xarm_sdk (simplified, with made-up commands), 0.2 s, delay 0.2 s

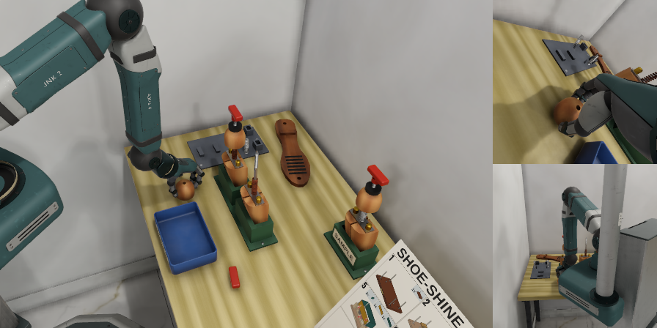R 481 -126 789, 0 0 -100, 95 -32 0, 48, tips 15 14 124, 22 77 125, 4 76 125. Base. Camera -187 -633 1687, 65 31 -69, 46 -89 4
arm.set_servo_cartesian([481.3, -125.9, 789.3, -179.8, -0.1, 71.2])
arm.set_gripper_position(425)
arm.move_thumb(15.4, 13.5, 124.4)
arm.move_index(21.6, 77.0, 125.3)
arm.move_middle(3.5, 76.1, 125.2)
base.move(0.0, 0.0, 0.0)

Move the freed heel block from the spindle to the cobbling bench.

arm.set_servo_cartesian([481.2, -125.9, 789.5, -179.8, -0.1, 71.1])
arm.set_gripper_position(535)
arm.move_thumb(15.3, 6.5, 124.5)
arm.move_index(21.5, 84.4, 125.5)
arm.move_middle(3.7, 83.9, 125.4)
